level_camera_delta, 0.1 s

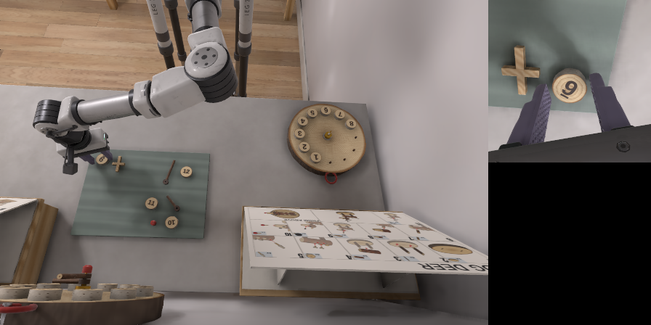R -387 746 316, 0 100 1, -96 1 -28, 41. Base. Camera 1558, 5 92 38, 100 -5 0

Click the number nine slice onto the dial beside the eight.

R500508501500500500500 B500500500
